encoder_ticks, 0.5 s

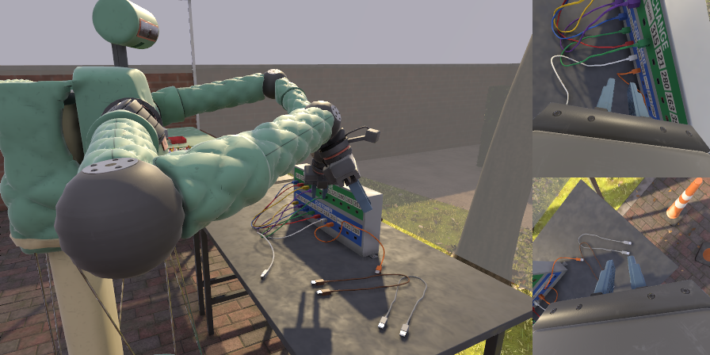R joints 129 91 -124 137 -116 86 -106, 570 -503 315, 44 -23 -87, -47 -88 0, 24. L joints 102 7 -111 104 -90 98 -14, 650 -99 198, 15 48 -86, 95 -31 -1, 24. Torso joints 717. Base. Camera 151 -1140 590, 28 92 -28, 96 -29 -2
3519,3086,636,3610,729,3021,846,24,3204,2126,783,3232,1019,3160,1893,24,717,0,0,2048

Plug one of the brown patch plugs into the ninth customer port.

3520,3085,636,3611,729,3022,847,24,3167,2037,776,3098,1217,3154,2238,24,717,0,0,2048
